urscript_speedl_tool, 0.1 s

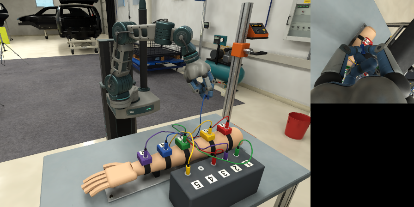R 216 304 743, 42 90 -9, 35 -25 -90, 0, tips 0 -15 159, 19 0 159, 0 -15 129, 24 0 98. Base. Camera 552, 0 42 91, 100 -1 0

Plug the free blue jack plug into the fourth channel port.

speedl(in_tool([-0.204, 0.148, -0.089, -0.44, -0.34, -0.91]), a=5)
rq_move(255)
set_thumb([0.000, 0.000, 0.000])
set_index([0.000, 0.000, 0.000])
set_middle([0.000, 0.000, 0.000])
set_ring([0.000, 0.000, 0.000])
set_base([0.000, 0.000, 0.00])
